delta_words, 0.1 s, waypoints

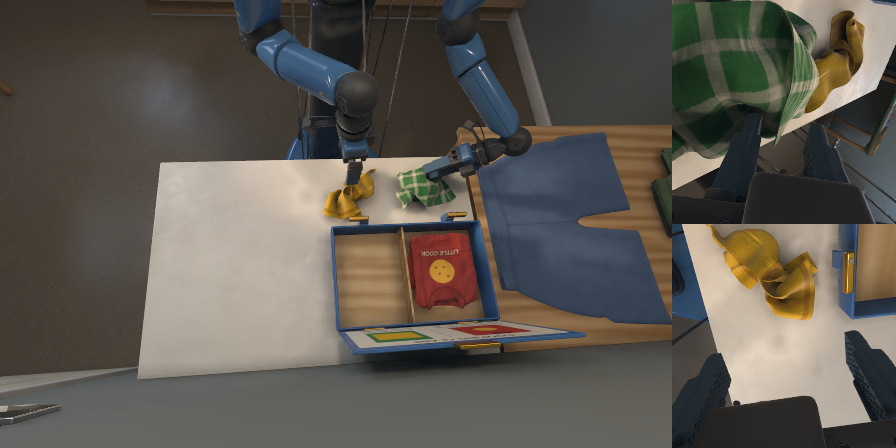R 81 710 392, 3 100 -4, 15 -4 -99, 94. L 337 861 452, -78 61 -9, -61 -79 -7, 36. Base. Camera 947, 7 95 31, 100 -7 0

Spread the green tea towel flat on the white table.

R away 1 L left 8 down 9 near 1 tipaway 0 close 8 B500500500
